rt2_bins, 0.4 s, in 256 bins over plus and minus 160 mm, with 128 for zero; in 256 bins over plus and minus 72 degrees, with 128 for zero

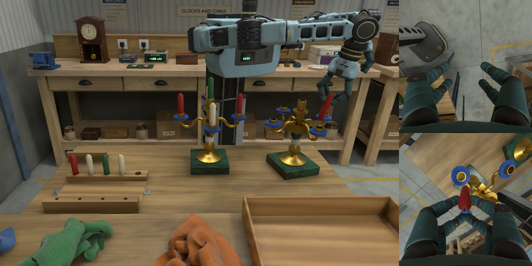R 506 16 303, -19 -8 -98, -85 -48 21, 13, tips 18 -15 129, 19 14 129, -19 5 127, -19 -5 127. L 262 473 311, 0 0 -100, 57 82 0, 52, tips 19 34 131, 19 -34 131, -19 -34 131, -19 34 131. Base. Camera 1092 -750 574, -81 41 -42, 45 89 1

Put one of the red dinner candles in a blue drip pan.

0 128 129 128 128 128 128 255 128 128 128 128 128 128 128 128 128 128 128 128 128 128 128 128 128 128 136 128 128 128 128 128 128 128 128 128 128 128 128 128 128 128
